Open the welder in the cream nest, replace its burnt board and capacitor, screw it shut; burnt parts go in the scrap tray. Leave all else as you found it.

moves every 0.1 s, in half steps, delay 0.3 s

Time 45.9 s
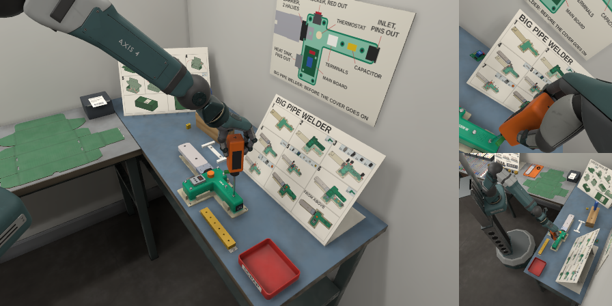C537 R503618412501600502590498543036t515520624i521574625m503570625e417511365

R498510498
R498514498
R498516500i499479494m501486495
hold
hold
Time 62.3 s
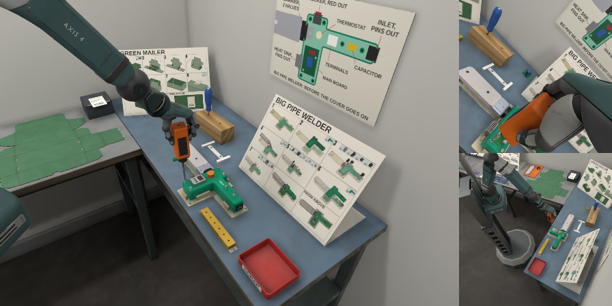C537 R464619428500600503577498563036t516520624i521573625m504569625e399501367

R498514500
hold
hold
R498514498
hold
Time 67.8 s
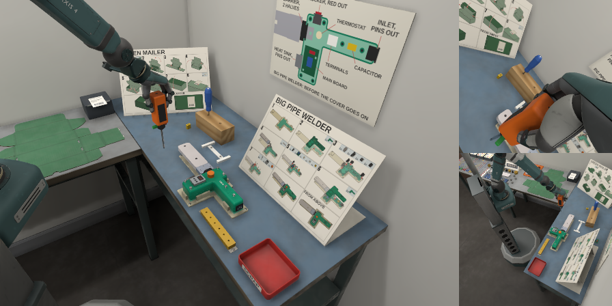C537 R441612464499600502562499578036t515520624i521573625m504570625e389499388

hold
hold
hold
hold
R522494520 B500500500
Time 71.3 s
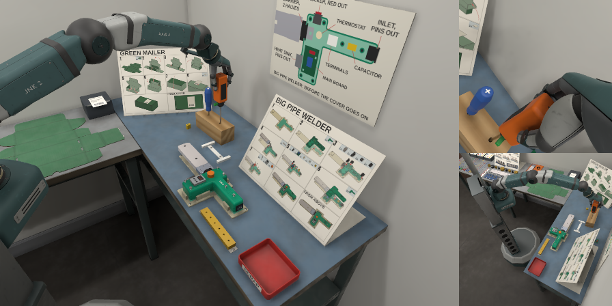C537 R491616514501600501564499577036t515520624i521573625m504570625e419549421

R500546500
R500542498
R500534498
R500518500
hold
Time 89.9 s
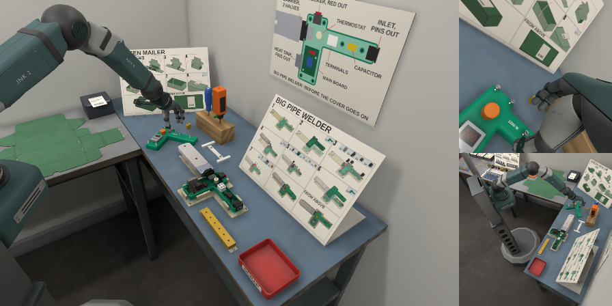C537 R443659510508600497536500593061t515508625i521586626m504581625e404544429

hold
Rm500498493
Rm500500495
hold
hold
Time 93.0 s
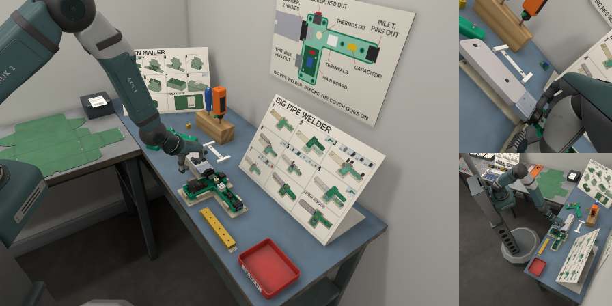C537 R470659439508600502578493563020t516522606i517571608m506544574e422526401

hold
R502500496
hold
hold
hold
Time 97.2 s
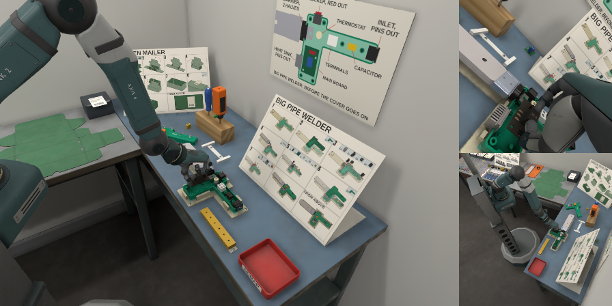C537 R475659429509600502583492555009t518530607i518562608m506545562e425525395

R535500450500514500500
R551500429500520500500
R558500418500522500500
R561500411500522500500
R563500409500522500500
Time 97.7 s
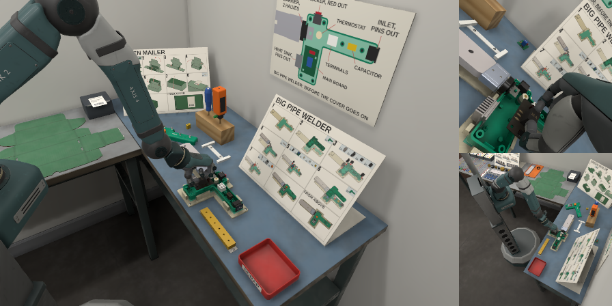C537 R480659422508600501586492550009t518530607i518562608m506545562e427525392

R565500407500522500500
R565498407500522500500
R563498409500520498500
R561500409500520498500
R563500407500520500500
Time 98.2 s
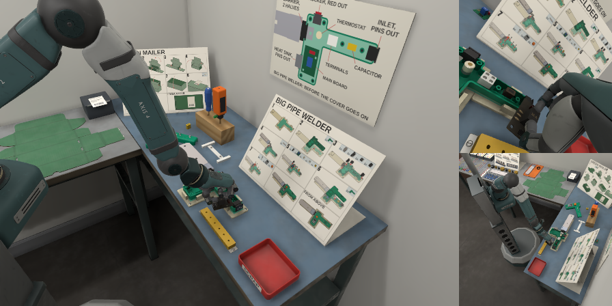C537 R496659400508600500595492531009t518530607i518562608m506545562e434526380

R563500407498518500500
R561498409498518500500
R558500414500518500500
R546510433500514498500
R529520453500508498500t499506496
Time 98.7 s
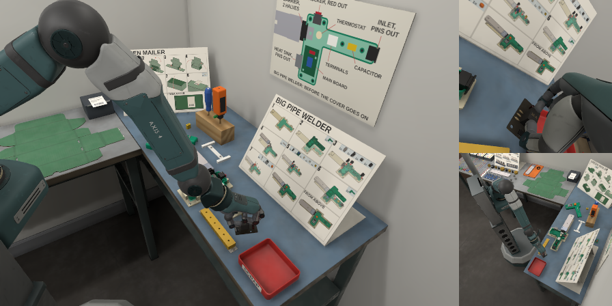C537 R512659377508600498599492514009t518530607i518562608m506545562e439530368

R514516477
hold
hold
hold
R508516483500502500500
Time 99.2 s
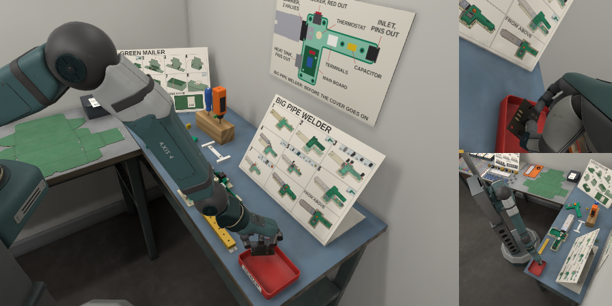C537 R521662365508600498600492505009t517530607i518562608m506545562e443536360

R513532471500506500500
R512542477
R505542489
R500534498
R500522500
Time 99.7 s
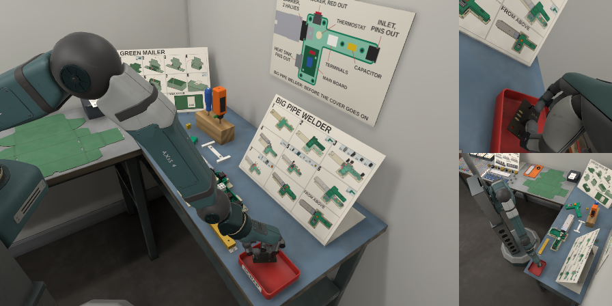C537 R523666361508600497600492503009t517530607i518562608m506545562e444539359

R500512500
hold
hold
Rt500504498i501493497
Rt500502499i500498499
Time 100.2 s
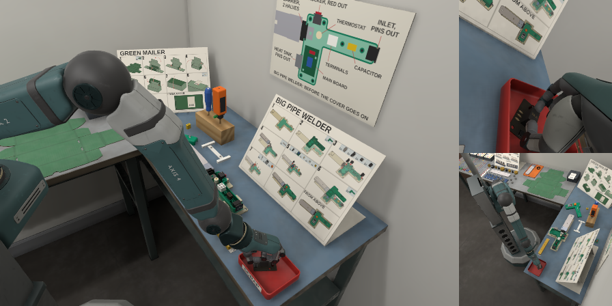C537 R523673361508600497600492503009t517530607i518563609m506545562e447546358

Rt500499500i500501500
Rt500496501i500503500
Rt499494501i499505500
Rt499494499i499507499m500499505
Rt500498499i499504499m500499506
Ri500501499m500501507
Rm500500506
Rm500500505
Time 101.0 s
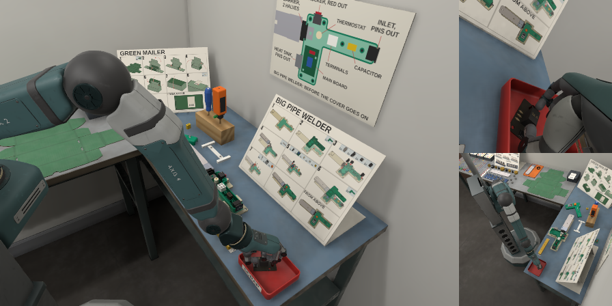C537 R523673361508600497600492503018t516524607i517569608m506544565e447546358

Rm500499504
hold
hold
R498472502
R497448508500498500500
R485450536498490500500
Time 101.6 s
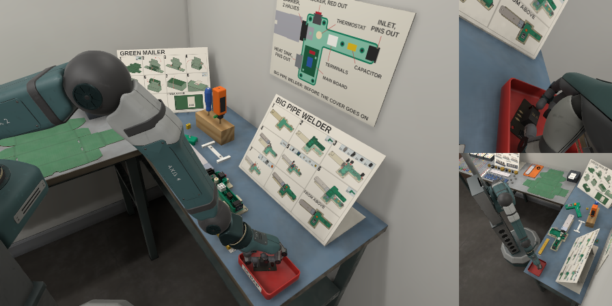C537 R523673361508600497600492503017t517524606i517569608m506544574e447546358

R472468565494482503500
R467482588494476503500
R464488598494474503500
R460492603492472503500
R460492603492472503500
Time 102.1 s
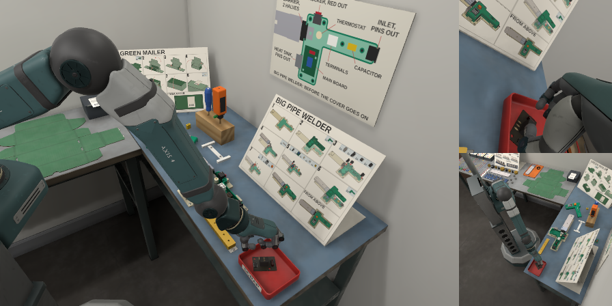C537 R520664367508600496599492509017t517524606i517569608m506544574e443537362

R460490603494472503500
R460490603494472503500
R460492603494472503500
R462492600494472503500
R468492584494476503500
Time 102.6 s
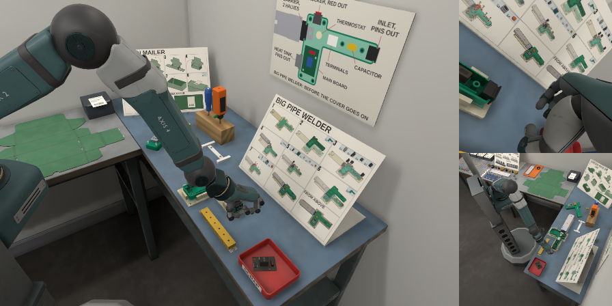C537 R510661393508599491594496534017t517524606i517569608m506544574e439532375

R474494565496482502500
R483498536
R493498515500496500500
R498500504
hold
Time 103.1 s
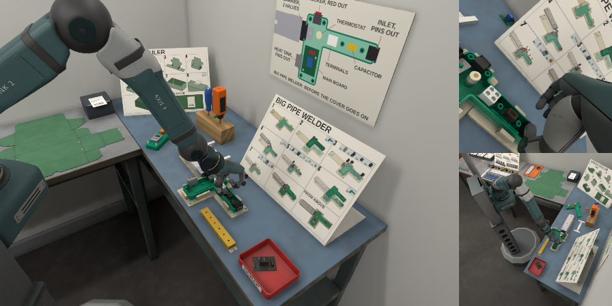C537 R501659414508599488584500554017t517525606i517569608m506544574e434530386

hold
hold
R500516502t500501500i500499500
R500534502t500503499i500497499m500500499
R500538502500502502500t500501500i500499500m500500501
R500532502t500503499i500497499m500500499
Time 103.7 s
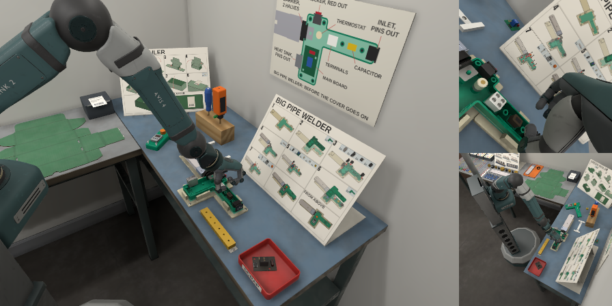C537 R501659416508599488583500556017t517525606i517569608m506544574e434530387

R500526500t501500500i500499500m500500501
R500524500t500503499i500497499m500500499
Rt500500501i500499500m500500501
Rt500503499i500497499m500500499
R498500500t500500501i500499500m500500501
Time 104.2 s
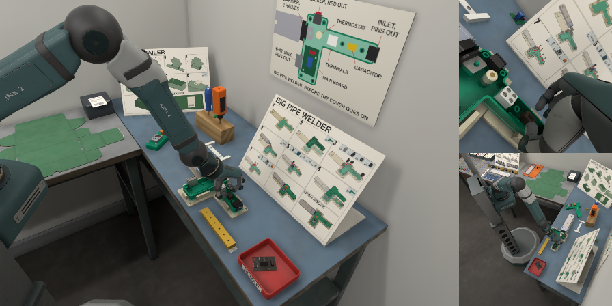C537 R501667417507599488583501555013t517527606i517566607m506543573e437536388

R498500500t500503499i500497499m500500498
Rt500504501i500497501m500500501
Ri500497501
Ri500497501
Rt500502500i500496501
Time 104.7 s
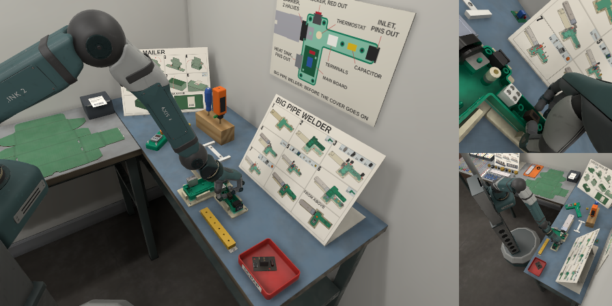C537 R501669417507599488583500555008t517530606i518564606m506543573e438538388

Rt500502500i500495500
Rt500503500i500495500
Rt500498500i500497500
Rt501500499i501499499
Rt501503498i501497498m500500497
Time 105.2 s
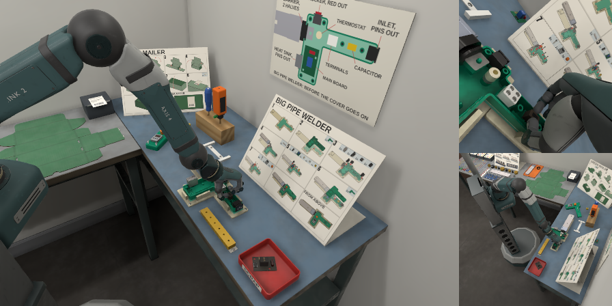C537 R501669417507599488583500555002t517534607i518559608m506543574e438538388

Rt501505497
Rt500505498i500495498m500500497
Rm500500497
Rm500500497
Rm500500497
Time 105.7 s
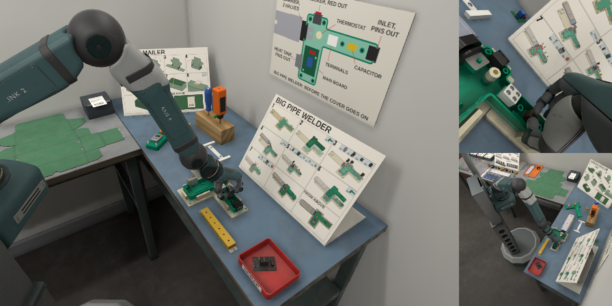C537 R501669417507599488583500555001t518534606i519557607m506543572e438538388

Rm500500497
hold
Rm500500497
hold
hold
Rm500501498
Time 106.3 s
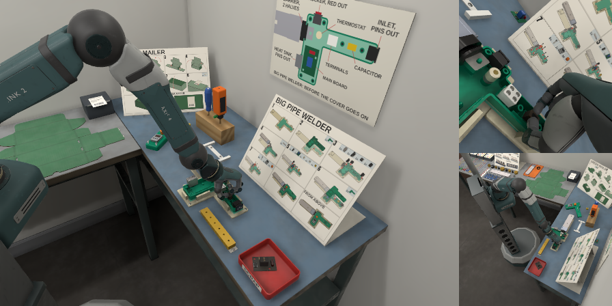C537 R501669417507599488583500555001t518534606i518557608m506543566e438538388

R500498500
R500490500
R500480500
R500470500
R500462500
R500458500
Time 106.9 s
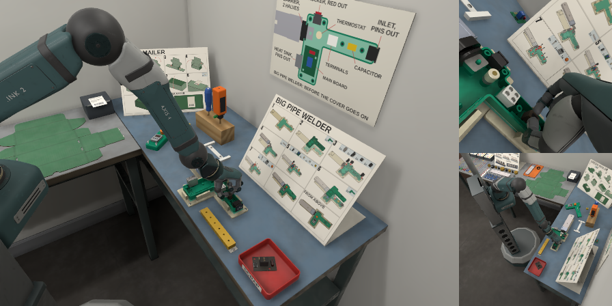C537 R501668417507599488583501555001t518534606i518557608m506544563e437537388

R500464500
hold
R500496500500500500500
hold
hold
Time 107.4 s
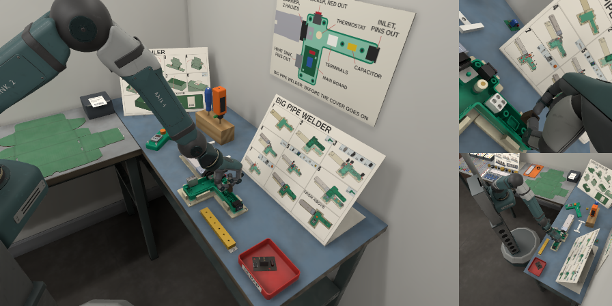C537 R501658417508599488583500555001t518534606i518557608m506544563e434530387

R513500471500506500500
R526502439500514500500
R538504414500518500500
R544504401500520500500
R546504395500522500500
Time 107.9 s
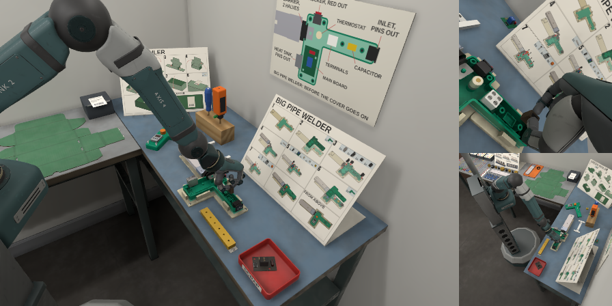C537 R502658413507599488585500553001t518534606i518557608m506544563e434530386

R546504393500522500500
R546504393500522498500
R548504393500520498500
R545504391500520500500
R545504391500520500500
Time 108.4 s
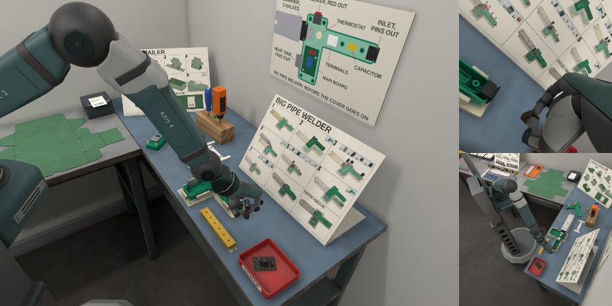C537 R514660388505599487593500536001t518534606i518557608m506544563e439532374

R545504391500520500500
R544504397500518500500
R535504412498514500500
R527502433498510498500
R514500460
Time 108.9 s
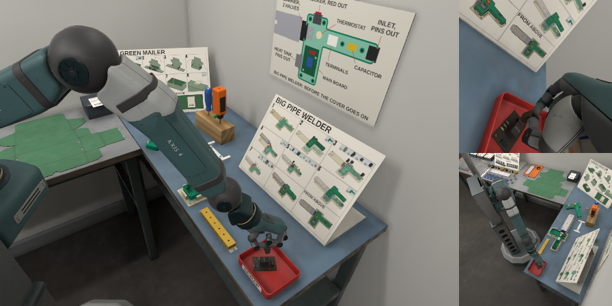C537 R526661360502599487598500518001t518534606i518557608m506544563e443537360

hold
hold
R500500500
R500504500
R498520502
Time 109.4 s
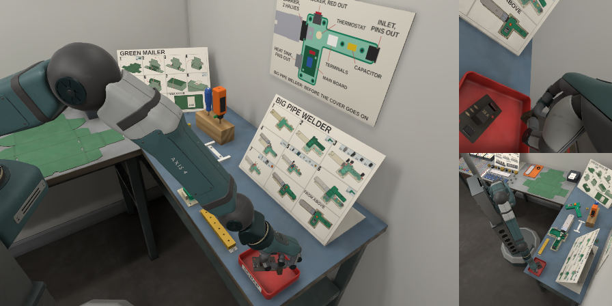C537 R531661349502599486599500512001t518534606i518557608m506544563e445541353

R498536504
R498542504
R500538502
R498530500
R498522500
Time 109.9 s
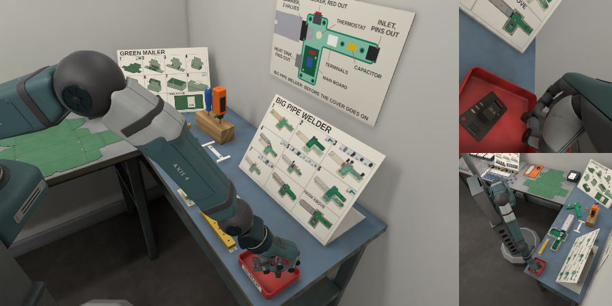C537 R530666349502599486599500512001t518534606i518557608m506544563e446544353

R500510500
hold
hold
Rt500503499i501496498m500501500
Rt500501499i500499499m500501500
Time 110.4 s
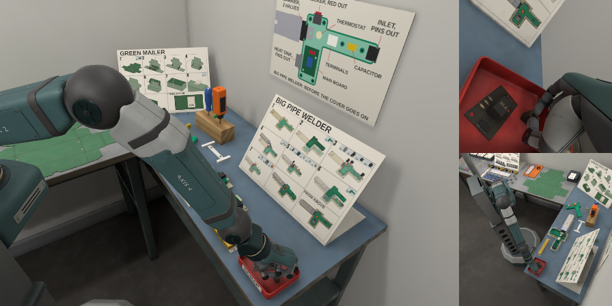C537 R530672349502599486599500512001t517534606i518557608m506544563e448549353

Rt500499500i500501500m500499500
Rt500496501i499504500m500499500
Rt500494502i499505500
Rt500495501
Rt500499499i499504500m500499505
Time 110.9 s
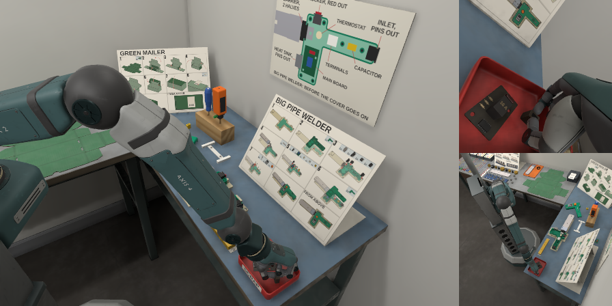C537 R530672349502599486599500512002t517534606i518558608m506544563e448549353

Ri500502500m500499507
Rm500500508
Rm500500506
hold
Rm500500502
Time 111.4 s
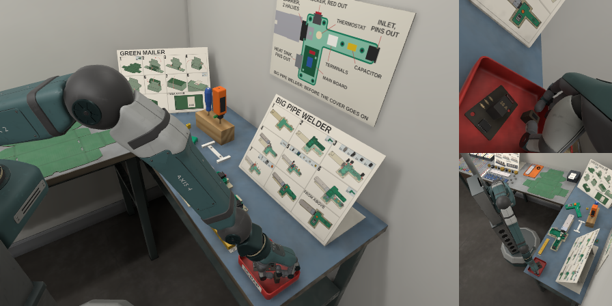C537 R530672349502599486599500512009t517529606i518564608m506543569e448549353

hold
R500496500m500501501
R500480500
R500460500
R500446500
R500442500
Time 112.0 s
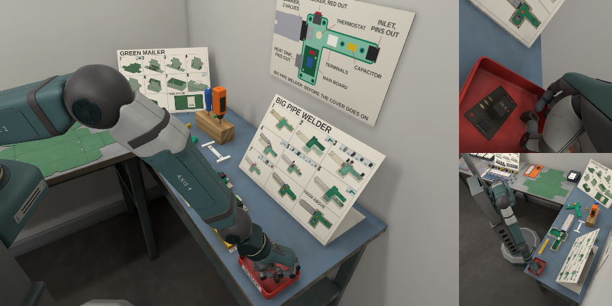C537 R530671349502599486599500512009t517530606i518564608m506544574e448548353

R500446500
R500456500
R500476500
R500492500
hold
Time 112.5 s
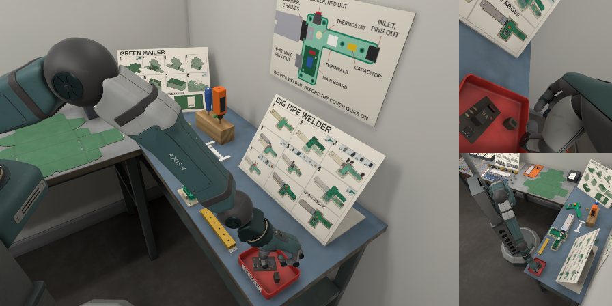C537 R530658349502599486599500512009t517530606i518564608m506544574e444540354

R500500500
hold
B507500505
B520500515
B535501526
R499500508 B547501535
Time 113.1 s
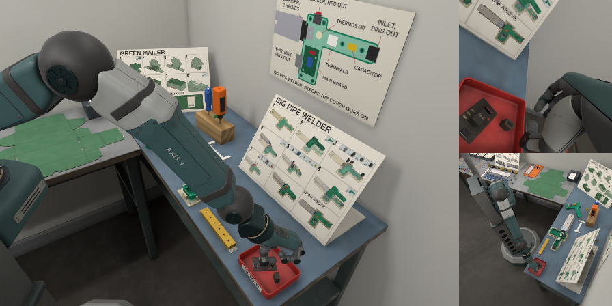C537 R530656350502599486599500512009t517530606i518564608m506544574e443537355

R498500504500500500500 B556502541
B561502545
B562503546
B561503545
B555502540
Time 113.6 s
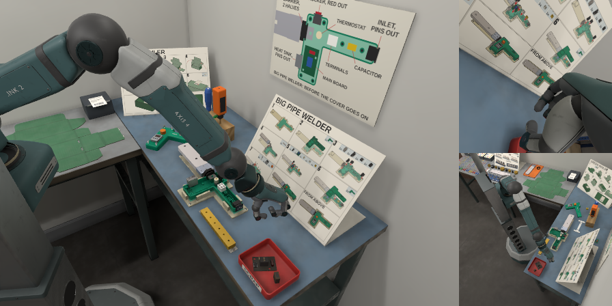C537 R527656396503599486597500525009t517530606i518564608m506544574e440537389

B546502532
B533501524
R502498498 B519501513
R501498494
R502500496
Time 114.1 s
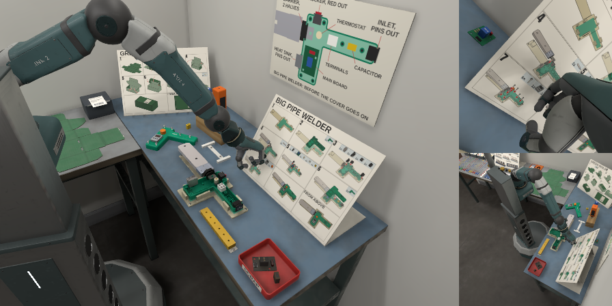C537 R517656442505599487593500537009t517530606i518564608m506544574e433537421

hold
hold
hold
hold
hold
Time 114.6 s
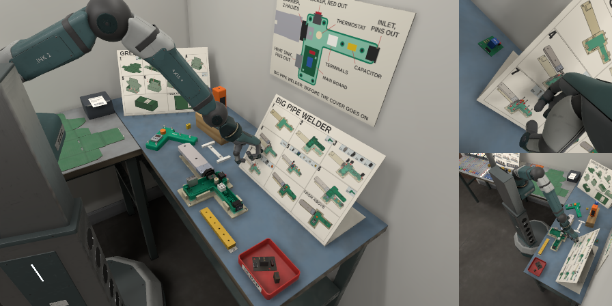C537 R516656446505599487593500538009t517530606i518564608m506544574e431537427

R493476513 B500500500
R487458531502498500500
R474464561506494497500
R464486584508492497500
R462498598508490497500
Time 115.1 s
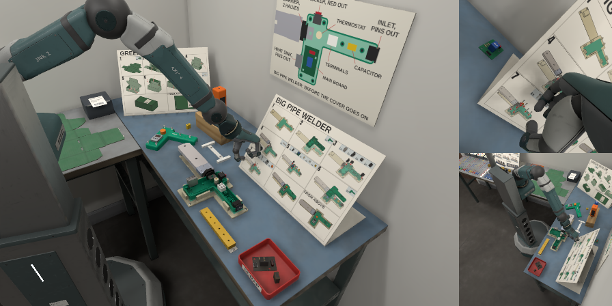C537 R515653448506599487592500539009t517530606i518564608m506544574e430536427

R466504602508490497500
R486510602508490497500
R510520599508492497500
R543530584506494497500
R569538565
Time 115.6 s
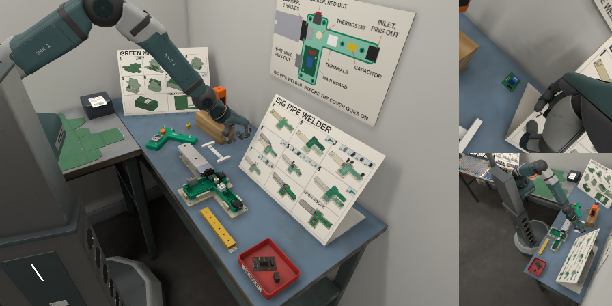C537 R507651470509599494589495545009t517530606i518564608m506544574e425532436

R584540552
R585540544
R574534535
R555524525
R529512513
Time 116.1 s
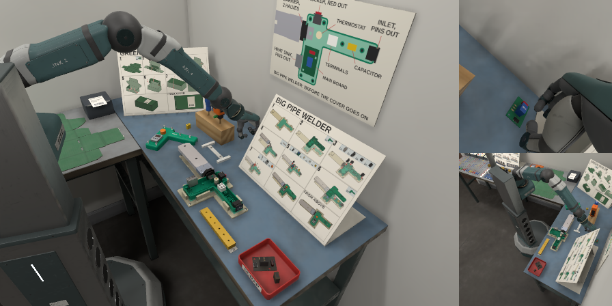C537 R524660490510600497587493548009t517530606i518564608m506544574e432556445

hold
R502500500
hold
R502502498t499494500i499506499
R502516498i499506500
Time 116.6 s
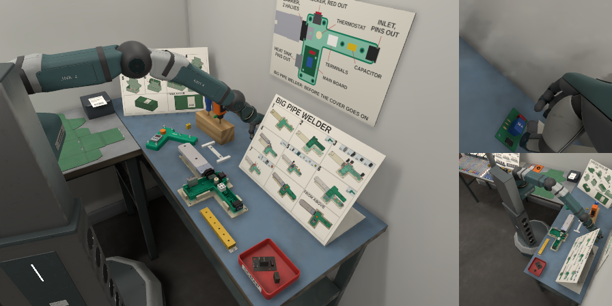C537 R531664493510599498587492548009t517530606i518564608m506544574e434568446

R502532496t500495501
R502538496t500498500
R500534498i500501500
R500526500
R500522500
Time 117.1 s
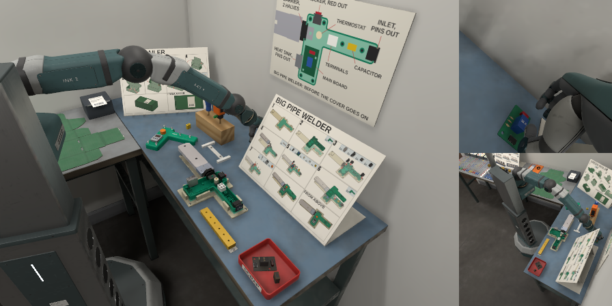C537 R532668493510599498587492548018t517524607i517570608m506544574e434571446

hold
R500504500
hold
hold
Rt501505500i501495500
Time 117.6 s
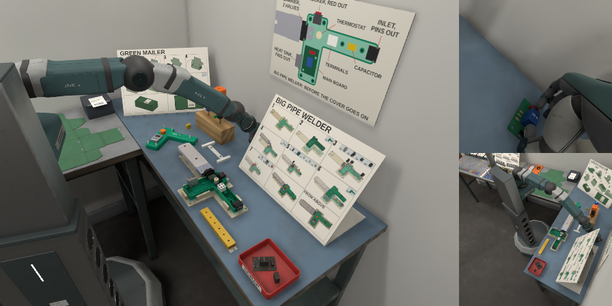C537 R532674493510599498587492548019t517523606i517571608m506544574e434578446

hold
Ri500495500
Ri500495500
Rt500501500i500495500
Rt500502500i501495500
Rt499499500i500499499
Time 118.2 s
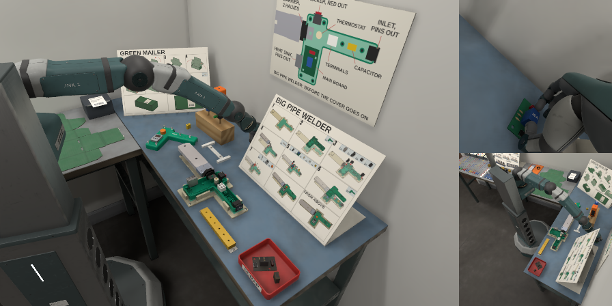C537 R532674493510599498587492548011t518528606i517565608m506544574e434578446

Rt500501499i501498498m500500499
Rt500504498i501496497m500500497
hold
Rt501505498i501494498m500500497
Rm500500497
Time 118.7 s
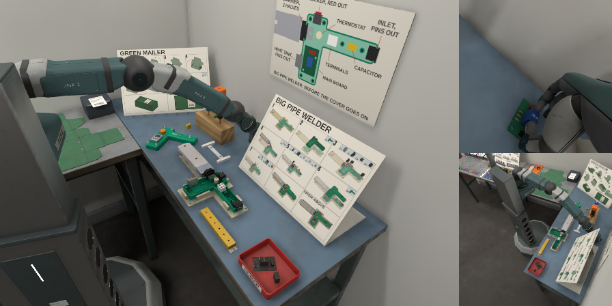C537 R532674493510599498587492548010t517528606i518562607m506544573e434578446

Rm500500497
Rt500504498m500500497
hold
Rm500500497
R500494500
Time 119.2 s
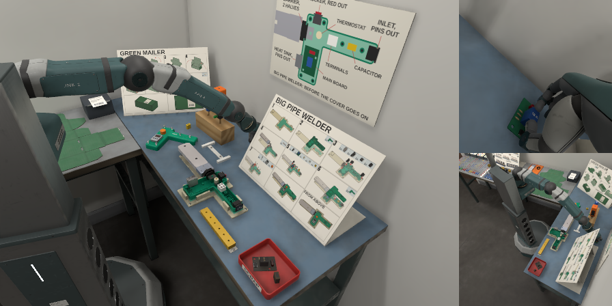C537 R532674493510599498587492548008t518530606i518563608m506544568e434578446

R500486500m500500497
R500474500
R498464500
R498458500m500501498
R500458500
R500472500
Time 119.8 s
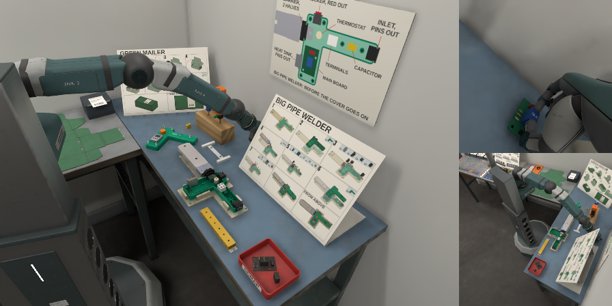C537 R532671493511599498587492548008t518530607i518563608m507544564e434575446

hold
hold
hold
B499500501
B492500508
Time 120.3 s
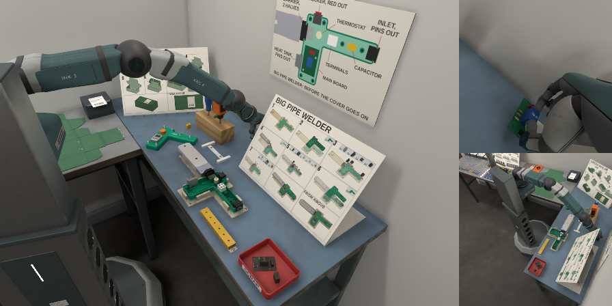C537 R532663493511599498587492548009t518530607i518563608m507545562e434568446

B479500521
B464499537
R500498496 B451498551
R498498500 B443497559
B440497561
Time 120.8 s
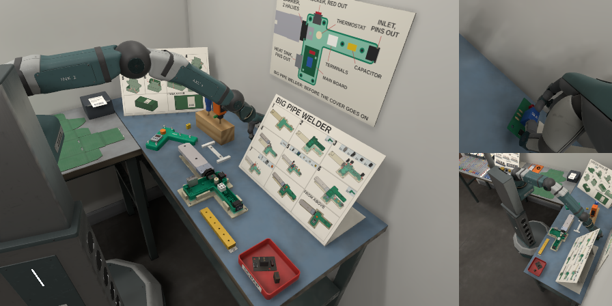C537 R530663494511599498585492551009t518530607i518563608m507545562e434568444

B442497559
B448497553
B457498543
B471499527
R500502502 B487499512
